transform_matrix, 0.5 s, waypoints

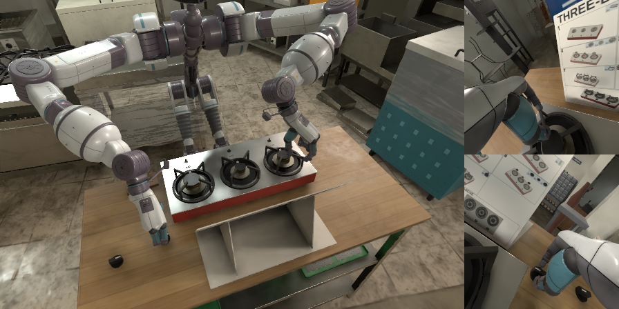R 843 -320 28, 6 0 -100, 100 5 6, 11, tips 21 36 153, 23 80 154, 9 54 93. L 756 206 129, -1 -3 -100, -71 -70 3, 24, tips 21 -28 153, 22 -88 154, 9 -56 78. Base. Camera 1336 -237 817, -68 22 -70, 33 94 -2
right matrix: -0.049 0.997 0.062 0.843 0.999 0.049 0.002 -0.320 -0.001 0.062 -0.998 0.028; gripper: 0.011; thumb: 0.021 0.036 0.153; index: 0.023 0.080 0.154; middle: 0.009 0.054 0.093
left matrix: 0.705 -0.709 -0.012 0.756 -0.709 -0.705 -0.032 0.206 0.014 0.031 -0.999 0.129; gripper: 0.024; thumb: 0.021 -0.028 0.153; index: 0.022 -0.088 0.154; middle: 0.009 -0.056 0.078
base: 0.000 0.000 0.000

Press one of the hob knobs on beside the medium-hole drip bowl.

right matrix: -0.049 0.997 0.064 0.843 0.999 0.049 0.002 -0.320 -0.001 0.064 -0.998 0.030; gripper: 0.004; thumb: 0.021 0.041 0.153; index: 0.023 0.077 0.154
left matrix: 0.705 -0.709 -0.016 0.756 -0.709 -0.704 -0.034 0.206 0.013 0.035 -0.999 0.128; gripper: 0.025; thumb: 0.021 -0.026 0.153; index: 0.022 -0.089 0.154
